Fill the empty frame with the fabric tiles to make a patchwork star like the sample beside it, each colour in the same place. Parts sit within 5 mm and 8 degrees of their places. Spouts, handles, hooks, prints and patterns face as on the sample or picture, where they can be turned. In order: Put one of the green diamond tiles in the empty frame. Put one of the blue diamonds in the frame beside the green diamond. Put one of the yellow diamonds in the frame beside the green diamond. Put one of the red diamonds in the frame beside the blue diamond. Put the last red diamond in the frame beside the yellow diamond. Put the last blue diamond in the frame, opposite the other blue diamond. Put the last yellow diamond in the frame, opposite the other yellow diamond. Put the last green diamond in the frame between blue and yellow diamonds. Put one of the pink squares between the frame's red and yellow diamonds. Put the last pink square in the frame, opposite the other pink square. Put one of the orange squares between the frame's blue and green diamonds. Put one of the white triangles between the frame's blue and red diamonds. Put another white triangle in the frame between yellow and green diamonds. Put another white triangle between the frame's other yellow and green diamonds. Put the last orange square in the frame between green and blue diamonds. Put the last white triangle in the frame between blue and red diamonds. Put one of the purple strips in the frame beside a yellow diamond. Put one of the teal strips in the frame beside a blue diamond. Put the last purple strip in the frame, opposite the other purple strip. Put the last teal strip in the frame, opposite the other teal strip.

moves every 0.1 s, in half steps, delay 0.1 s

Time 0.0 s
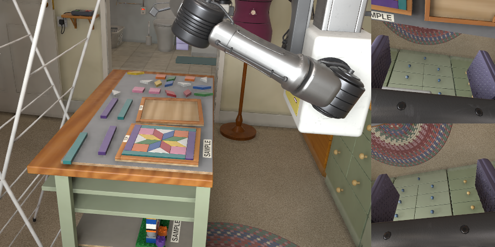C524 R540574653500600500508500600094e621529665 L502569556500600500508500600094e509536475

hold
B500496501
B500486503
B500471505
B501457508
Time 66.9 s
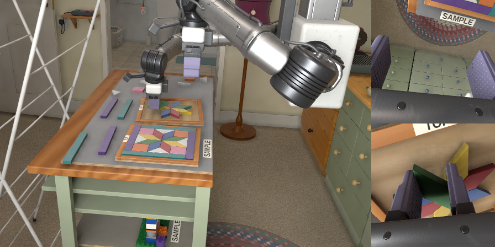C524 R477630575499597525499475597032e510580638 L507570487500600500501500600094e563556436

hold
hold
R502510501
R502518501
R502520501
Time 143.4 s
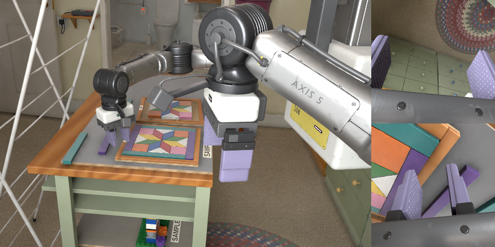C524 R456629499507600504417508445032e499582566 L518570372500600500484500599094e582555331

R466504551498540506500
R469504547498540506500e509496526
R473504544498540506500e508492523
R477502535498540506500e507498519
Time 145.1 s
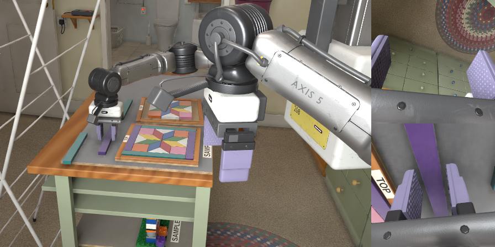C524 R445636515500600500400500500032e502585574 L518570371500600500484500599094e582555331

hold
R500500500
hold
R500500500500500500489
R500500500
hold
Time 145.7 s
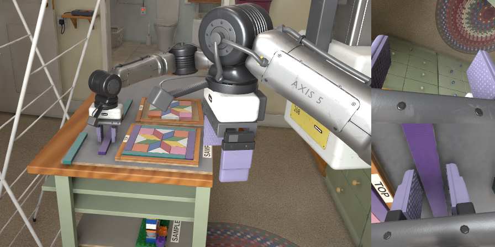C524 R445637515500600500400500500032e502585574 L518570371500600500484500599094e582555331

hold
hold
hold
R500498500
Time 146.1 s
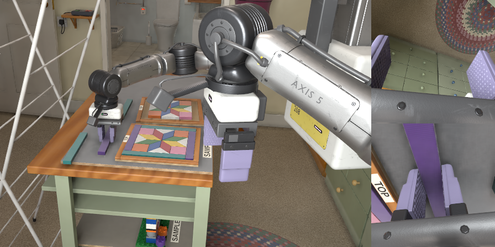C524 R445637515500600500400500500022e502585574 L518570372500600500484500599094e582555331

R500480500
R500456500
R500434500
R501426502
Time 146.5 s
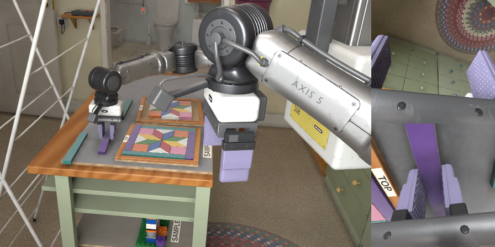C524 R445631515500600500400500500022e502582574 L518570371500600500484500599094e582555331

R511442512
R525464522
R543480540e528486554
R560482553e537486567
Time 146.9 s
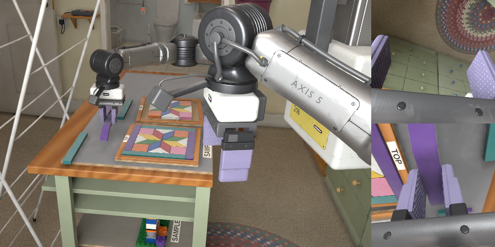C524 R449621518500600500400500500022e505578580 L518569371500600500484500599094e582555331

R573486565e551492582
R579490571500498500500e562498587
R583494574e567494584
R584496575
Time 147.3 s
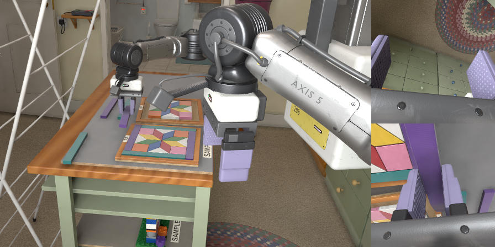C524 R463618531499600500400499500022e517576597 L518569372500600500484500599094e582555331

R584498575
R583498574
R583500574
R583502574
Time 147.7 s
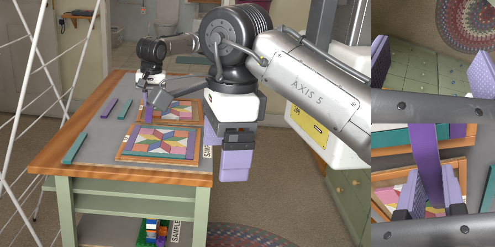C524 R480617546499600500400499500022e534576613 L518569372500600500484500599094e582555331

R584504575499498498500
R583506572
R583508572
R581510572
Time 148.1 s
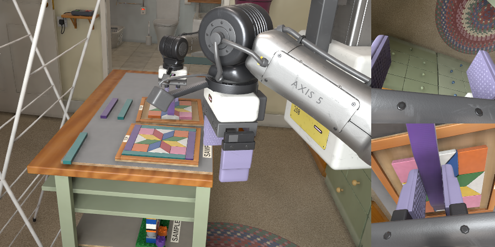C524 R498618562499600499400499499022e556574624 L518570372500600500484500599094e582555331

R574516567
R564520558
R548522543
R530520525
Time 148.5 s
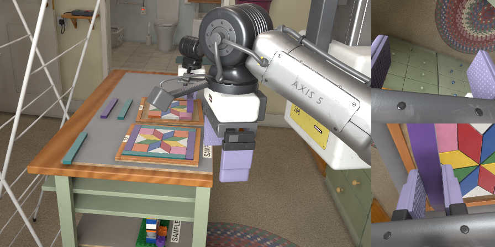C524 R512621575500600499400500499022e576572629 L518570372500600500484500599094e582555331

R513512512
hold
hold
R500500500
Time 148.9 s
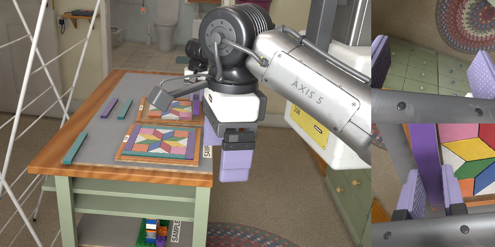C524 R515623577500600499400500499022e579572629 L518570371500600500484500599094e582555331

R500500500501500498500
R500502500501498490500
R500504500501500482500
R500504500501500475500
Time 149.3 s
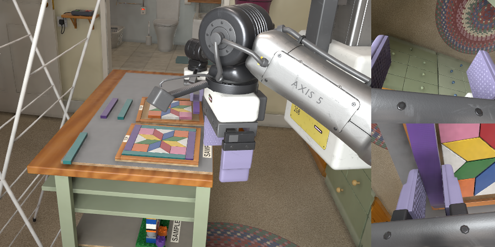C524 R515624577504600499400504498022e576572629 L518570372500600500484500599094e582555331

R500504500501500475500
R500508500501500484500
R498512499
R498510499
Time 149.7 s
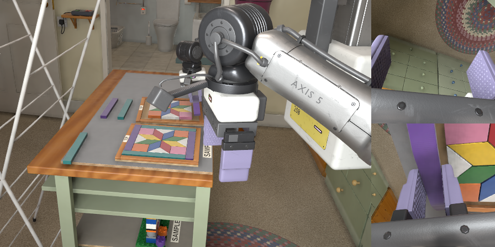C524 R515625577518598500402518498022e570573628 L518569372500600500484500599094e582555331

R498508499
R498514499
R500520500
R502524501
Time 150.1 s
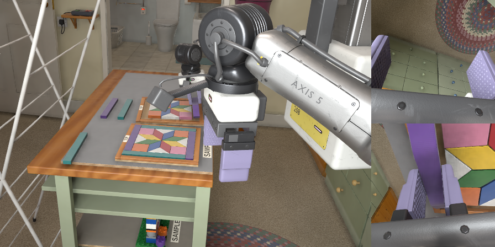C524 R515628577518598500402518498022e570573628 L518570372500600500484500599094e582555331

R502522501
R500518500
R498512499
R500506500
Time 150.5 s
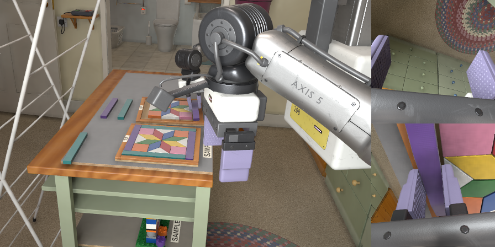C524 R515632577518598500402518498022e569574628 L518570372500600500484500599094e582555331

R500502500
hold
hold
R500500500499500512500
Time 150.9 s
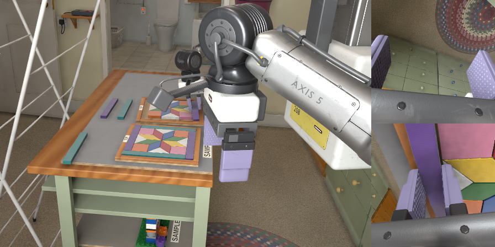C524 R515632577518598500402518498022e569574628 L518570372500600500484500599094e582555331

R500502500500500523500
R502504501501500525500
R500506500500500521500e530502505 Le500500500
R498504499498500514500
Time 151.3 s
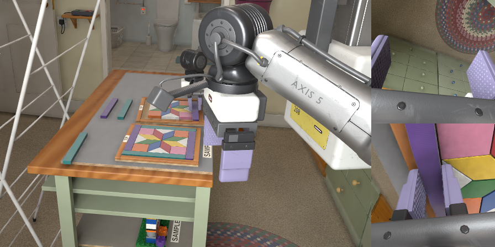C524 R515633577504600500400504498022e575573629 L518570372500600500484500599094e582555331

R498502499
hold
R499502502502500501500
hold
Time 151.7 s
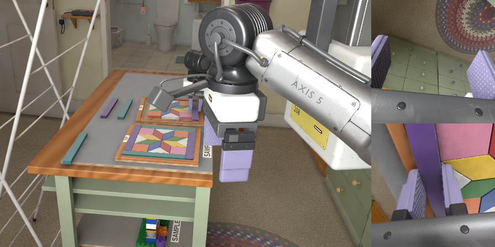C524 R515634577500600499400500498022e577573629 L518570372500600500484500599094e582555331

hold
R500500500500500500509
hold
hold
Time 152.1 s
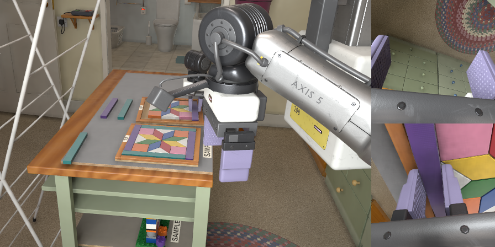C524 R515634577500600500400500498022e577573629 L518570372500600500484500599094e582555331

hold
hold
hold
R500496500
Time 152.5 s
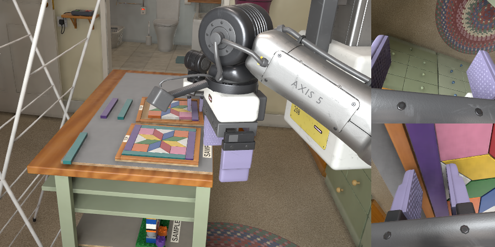C524 R515634577500600500400500498031e577573629 L518570372500600500484500599094e582555331

R501484498
R499474498
R488480490
R475492478
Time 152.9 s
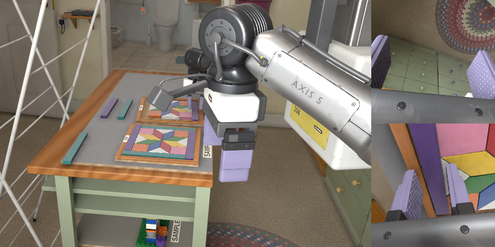C524 R514630577499600500400499498031e576573629 L518570372500600500484500599094e582555331

R453494461
R437490446
R423488436
R416490430500502500500
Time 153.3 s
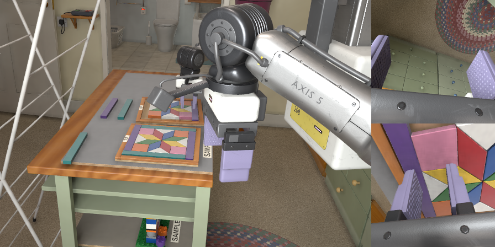C524 R504629568500600500400500498031e559575625 L518570372500600500484500599094e582555331

R415492427
R414492425
R415494427e397504441
R415496427
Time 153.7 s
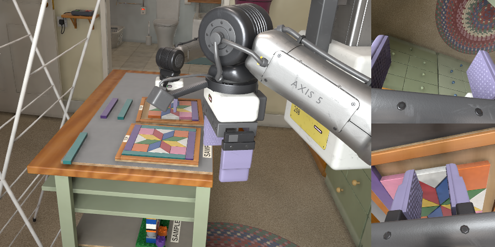C524 R487627553500600500400500499031e536578614 L518570372500600500484500599094e582555331

R413496427
R413498427
R415500427499502502500
R415502427
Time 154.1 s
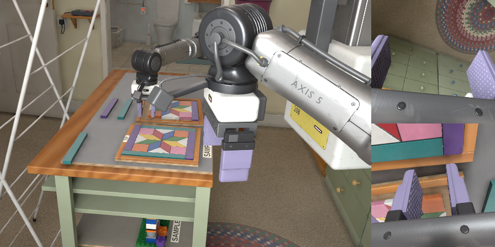C524 R469626538500600500400500499031e518579599 L518570372500600500484500599094e582555331

R415504427e431498415
R413504427
R413504429
R414506429500502500500
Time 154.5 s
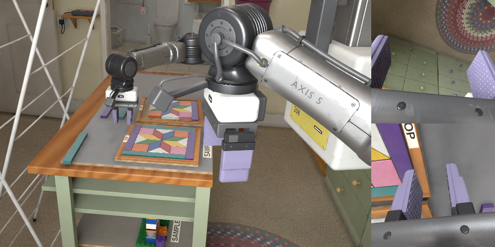C524 R451627523500600500400500500031e505580581 L518570372500600500484500599094e582555331

R414510429
R416510430
R423514436
R433516445
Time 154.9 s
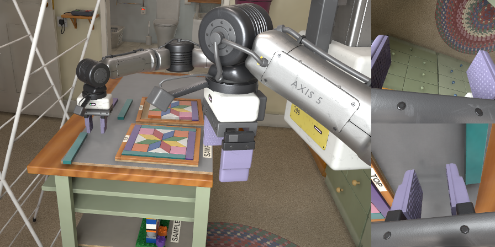C524 R434628508501600500400501501031e496581557 L518569372500600500484500599094e582555331

R449520460
R466518473
R484512491
R494504498
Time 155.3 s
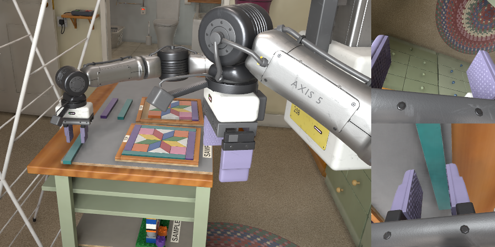C524 R425632500501600500400501501031e494582543 L518569371500600500484500599094e582555331

hold
hold
R500512500
R498524501
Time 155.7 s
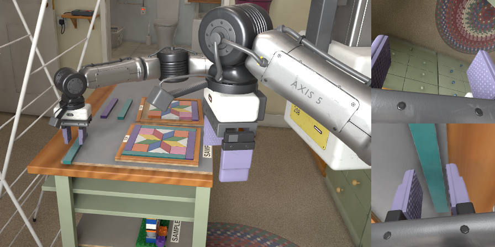C524 R424632500500600500400500501031e494583543 L518570372500600500484500599094e582555331

R499526502
R500518500
R501510498
hold
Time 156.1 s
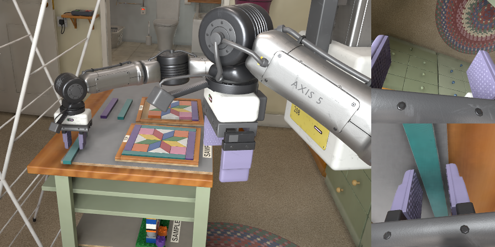C524 R424637500500600500400500501031e494585542 L518570372500600500484500599094e582555331

hold
hold
R500500500500500500490
hold
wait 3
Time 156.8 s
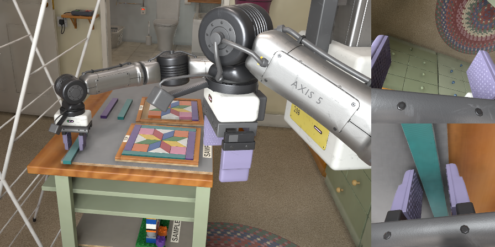C524 R424637500500600500400500501023e494585542 L518570372500600500484500599094e582555331

R500500500500500500497
hold
hold
R500488500500500500508
R500468500e500476506
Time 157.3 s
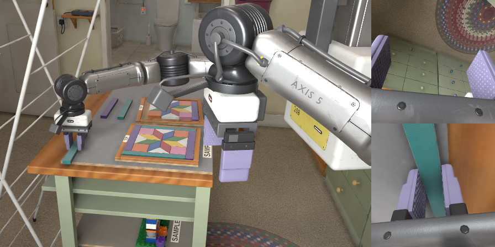C524 R424637500500600500400500501022e494585542 L518570372500600500484500599094e582555331

R499446502
R499430502
R505434506500504500500
R514450510500512500500
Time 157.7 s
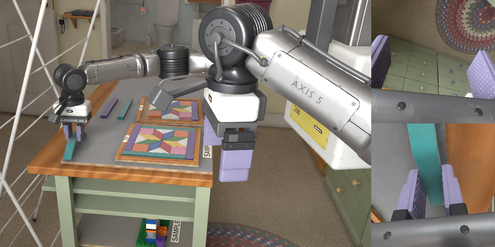C524 R424625500500600500400500501022e494578544 L518570372500600500484500599094e582555331

R525472522500522500500
R538482534500532500500
R550488544500536500500
R558492550499538498500e525496593
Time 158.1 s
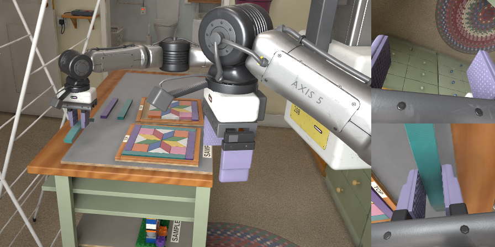C524 R430619505499600500402499519022e496576558 L518569371500600500484500599094e582555331

R561494553499540498500
R561494553501540498500
R561494553500540500500
R563496554500538500500
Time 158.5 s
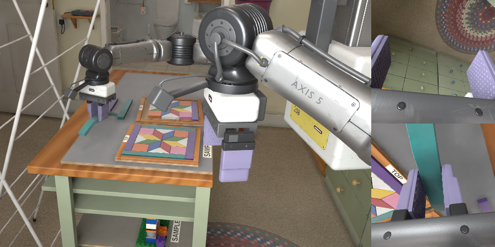C524 R443618516499600500411499545022e502576575 L518569372500600500484500599094e582555331

R563498554501538498500
R563500554501540498500
R561500553499540498500
R561502553498538499500e546496563
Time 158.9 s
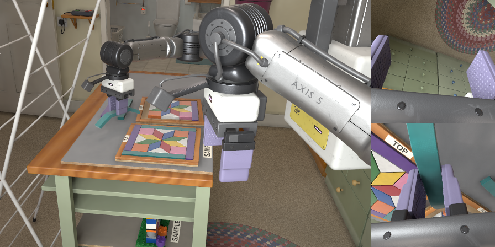C524 R456617527499600500427499568022e511577590 L518569372500600500484500599094e582555331

R561504553500538500500e550492563
R561504553501538498500
R561504553501540498500
R561506553501540498500
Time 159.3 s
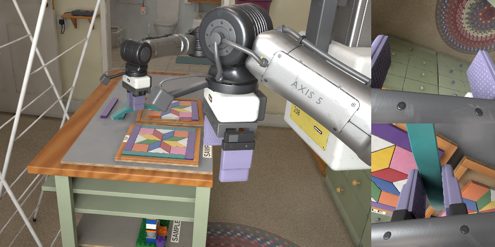C524 R468618538499600500448500586022e522576603 L518569372500600500484500599094e582555331

R561506553500538500500
R561506553500538500500
R558510550500538500500
R554516545501538498500
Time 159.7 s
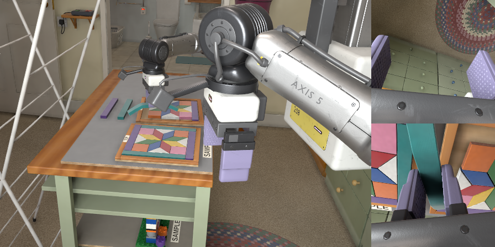C524 R481619549499600500474500597022e535576614 L518570372500600500484500599094e582555331

R541518537501534498500
R528520525500528500500
R516516515500518500500
hold
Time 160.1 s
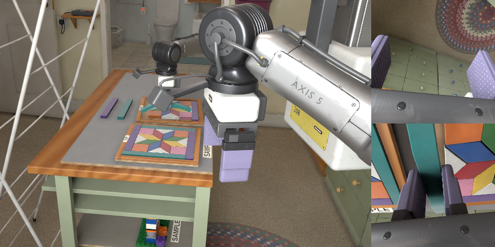C524 R489623556499600500497500600022e543577618 L518570372500600500484500599094e582555331

hold
hold
R502510501
R503520503
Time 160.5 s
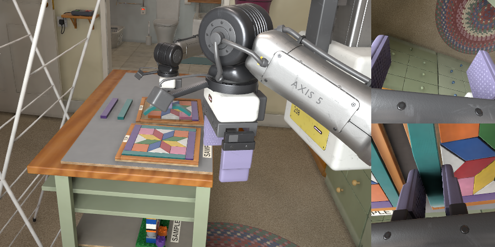C524 R489623557500600500498500600022e543577618 L518570372500600500484500599094e582555331

R503520503500502500500
R499514504
R498516501
R500522500
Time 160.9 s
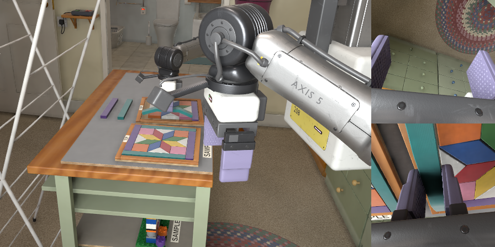C524 R490627557500600500499500600022e543578619 L518570372500600500484500599094e582555331

R501528498
R501528498
R500522500
R500514500
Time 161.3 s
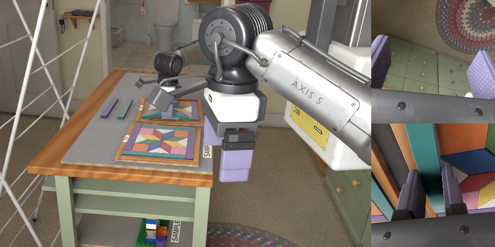C524 R490632557500600500499500600022e543579618 L518570372500600500484500599094e582555331

R499506502
hold
hold
hold
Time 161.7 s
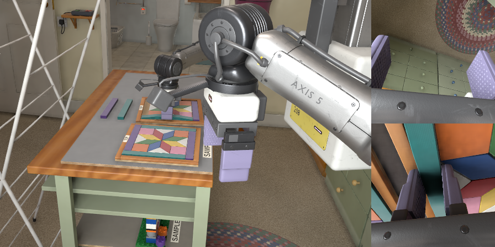C524 R490634557500600500499500600022e543580618 L518570372500600500484500599094e582555331

R500500500500500500510
R500500500500500500509
hold
hold
hold
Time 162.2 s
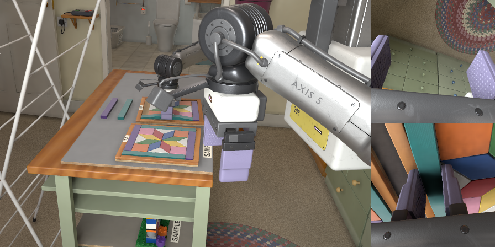C524 R490634557500600500499500600030e543580618 L518570372500600500484500599094e582555331

hold
R500492500
R500476500
R496474501500496500500
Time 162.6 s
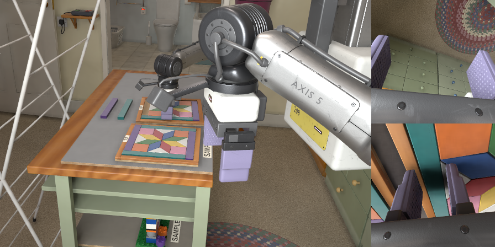C524 R490632557500600500499500600031e543579619 L518570371500600500484500599094e582555331

R490486505500488500500
R479498508500478500500
R467496513500470500500e489494495
R458492517500464500500e484494491
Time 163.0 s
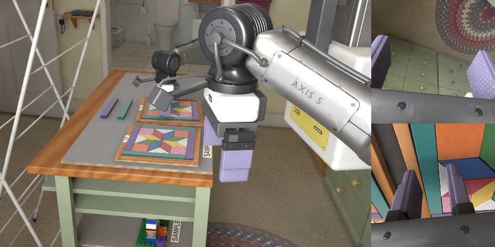C524 R486630559500600500485500599031e542579618 L518569372500600500484500599094e582555331

R452490521500462500500e482492491
R450494523500462500500
R448496522500462500500
R448496522500462500500
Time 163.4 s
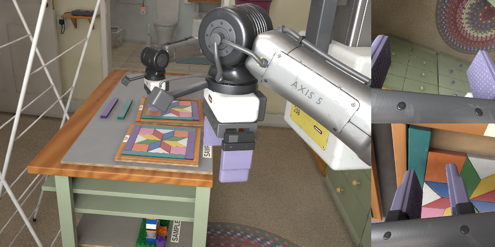C524 R475628563500600500459500591031e538578616 L518570372500600500484500599094e582555331

R447496524500464500500
R448498522500464500500
R450500523499462502500
R450500523499462502500
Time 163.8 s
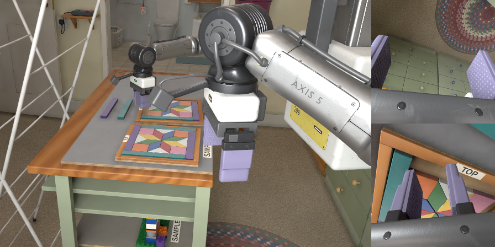C524 R464628568500600499436500577031e533578612 L518570372500600500484500599094e582555331

R450500523500462500500
R448500522502462501500
R448502522501462502500
R448502522499462502500
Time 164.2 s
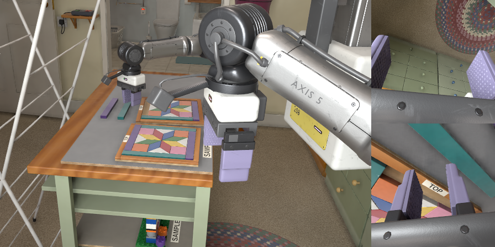C524 R454628573500600500418500557031e527579608 L518569372500600500484500599094e582555331

R448504522500462500500
R448504522500462500500
R448504522502462501500
R452508521501462502500
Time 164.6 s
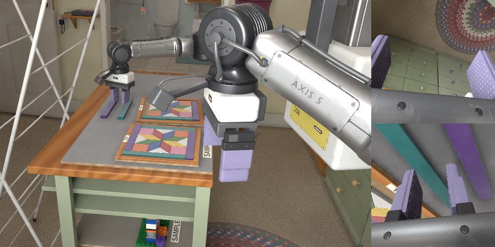C524 R443629577500600499406500533031e521580602 L518570372500600500484500599094e582555331

R455512518499462502500
R464514515500468500500
R476514512500474500500e480500477
R488512507502482501500e491496489
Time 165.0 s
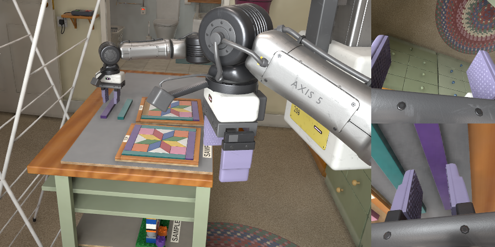C524 R435631580500600499401500510031e515581596 L518569372500600500484500599094e582555331

R495506503
hold
R500498500
hold
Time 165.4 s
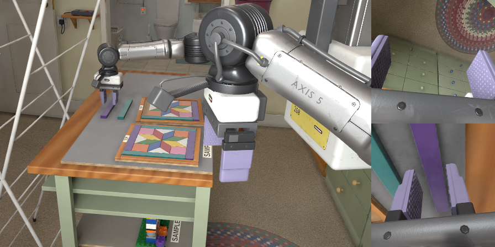C524 R434632581500600500400500506031e515580595 L518569372500600500484500599094e582555331

R500506500
R498518499
R498526499
R500524500
R499514502
